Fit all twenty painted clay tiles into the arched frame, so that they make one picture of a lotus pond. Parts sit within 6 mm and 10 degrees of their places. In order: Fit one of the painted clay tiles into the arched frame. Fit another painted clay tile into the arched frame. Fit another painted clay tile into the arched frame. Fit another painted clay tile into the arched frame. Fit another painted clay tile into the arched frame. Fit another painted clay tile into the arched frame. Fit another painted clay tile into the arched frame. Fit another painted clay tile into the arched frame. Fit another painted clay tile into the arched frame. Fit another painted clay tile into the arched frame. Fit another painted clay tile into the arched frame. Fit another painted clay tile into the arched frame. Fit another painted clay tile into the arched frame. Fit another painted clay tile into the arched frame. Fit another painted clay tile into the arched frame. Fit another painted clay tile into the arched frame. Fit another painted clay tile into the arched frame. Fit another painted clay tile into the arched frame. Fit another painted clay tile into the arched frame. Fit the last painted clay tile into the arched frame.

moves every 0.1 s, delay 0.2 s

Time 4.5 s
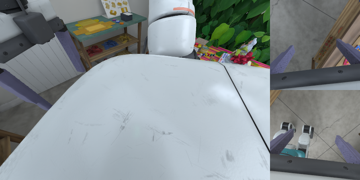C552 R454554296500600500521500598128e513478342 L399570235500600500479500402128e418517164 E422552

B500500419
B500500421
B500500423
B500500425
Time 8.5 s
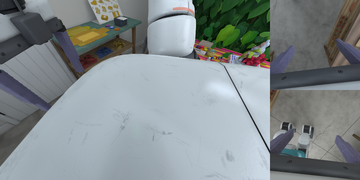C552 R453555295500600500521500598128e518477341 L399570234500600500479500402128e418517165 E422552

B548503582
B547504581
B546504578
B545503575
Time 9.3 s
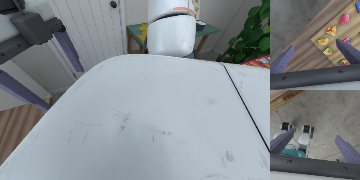C552 R453555295500600500521500598128e517477341 L399570234500600500479500402128e418517165 E422552

B532502555
B529501550
L501499501 B527501544
B523500539
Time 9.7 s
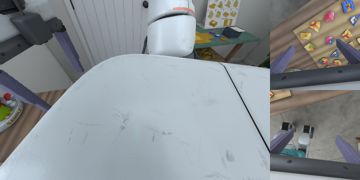C552 R453555295500600500521500598128e516477341 L399570234500600500479500402128e418517164 E422552

B519500533
B515500526
B511501519
R501500500 B508500513
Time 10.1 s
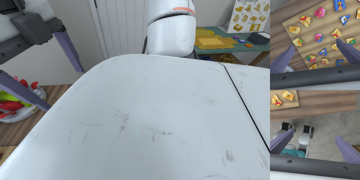C552 R453555295500600500521500598128e514477341 L399570234500600500479500402128e418517164 E422552

R502500501 L501500501
R501500501
hold
hold
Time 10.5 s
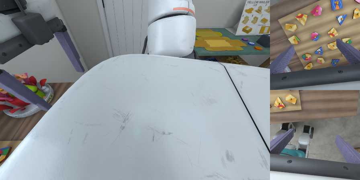C552 R454555295500600500521500598128e512478341 L400570235500600500479500402128e418517163 E422552

hold
hold
hold
E503500
E515500
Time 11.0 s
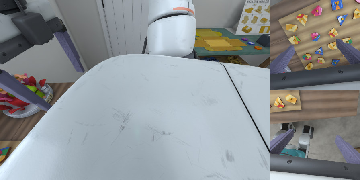C552 R453555295500600500521500598128e512478342 L400570235500600500479500402128e418517163 E422552

E537499
E565497
E593496
E619495
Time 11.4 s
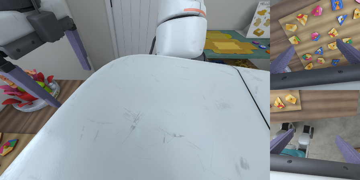C552 R457555298500600500527500596128e518478341 L400570241500600500473500404128e414517168 E425552

E640494
E655493
E665492
E669492
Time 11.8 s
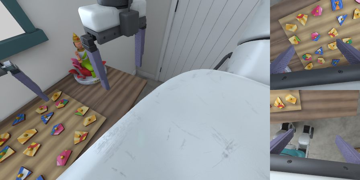C550 R499555311500600500574500568128e573478314 L420570292500600500426500432128e393517223 E457550

E667493
E659493
E644494
E624495
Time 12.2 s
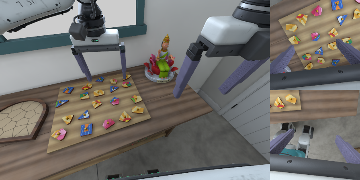C549 R547556295500600500600500510128e609479254 L472571328500600500400500490128e410518289 E494549

E599496
E571497
E541498
hold
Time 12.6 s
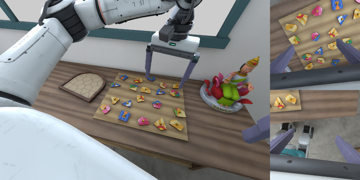C547 R576556256500600500587500450128e602479186 L534571326500600500413500550128e461518331 E530547

hold
hold
hold
hold
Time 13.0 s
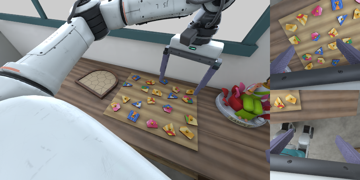C547 R578556249500600500581500442128e597479176 L544571322500600500419500558128e471519334 E536547

hold
R505503497500502500500e507507497 L499501500500497500460
R511507493500505500500e514515493 L497502500500493500460
R520513488500508500500e515520486 L495504499500487500460
R528518483500511500500 L493506498500483500500
R534524479500512500500 L491508498500481500500
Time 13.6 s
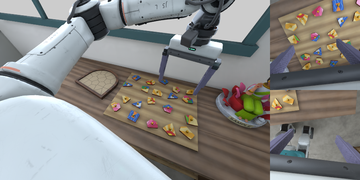C547 R580558247500600500579500439128e600482175 L543572322500600500416500554128e470519334 E536547

R537529477500512500500 L490510498500481500460
R538531477499512499500 L489511499500481500460
R538529477499512499500 L488510499499481500460
R534525480500513499500 L488510498499481500460
